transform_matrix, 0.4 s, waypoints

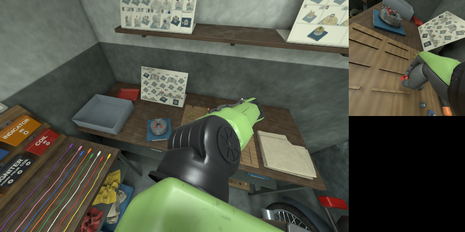R 49 -636 48, -1 3 -100, 99 -16 -2, 4, tips 15 33 124, 16 61 125, 6 44 66, -10 41 60. Base. Head -66 52. Camera 80 -69 805, 25 -56 -79, -91 -41 0
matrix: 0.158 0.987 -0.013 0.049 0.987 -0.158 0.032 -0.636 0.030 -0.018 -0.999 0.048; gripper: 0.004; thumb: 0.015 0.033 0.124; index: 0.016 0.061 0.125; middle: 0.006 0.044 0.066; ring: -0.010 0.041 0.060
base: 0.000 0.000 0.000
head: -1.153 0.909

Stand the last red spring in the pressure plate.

matrix: 0.162 0.986 -0.032 0.190 0.986 -0.161 0.053 -0.602 0.047 -0.040 -0.998 0.069; gripper: 0.000; thumb: 0.016 0.039 0.123; index: 0.016 0.055 0.124
